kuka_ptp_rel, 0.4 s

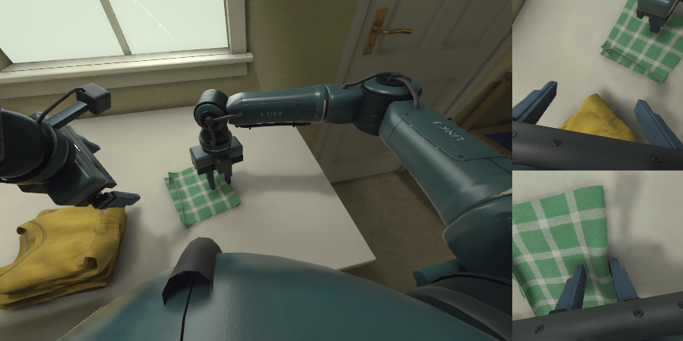R joints 85 17 -93 92 -93 81 59, 443 -3 814, -2 8 -100, 27 -96 -8, 33. L joints 106 55 -88 142 76 -90 26, 380 173 967, 53 -1 -85, -74 -49 -45, 106. Torso joints 299. Base. Head -14 48. Camera 105 -19 1225, 64 -16 -75, -24 -97 0

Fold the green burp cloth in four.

R: PTP_REL {A1 -0.02, A2 0.09, A3 -0.03, A4 0.14, A5 -0.19, A6 -0.15, A7 0.14}
R: GRIP(19.4)
L: PTP_REL {A1 0.02, A2 -0.14, A3 -0.01, A4 -0.03, A5 0.01, A6 -0.05, A7 0.08}
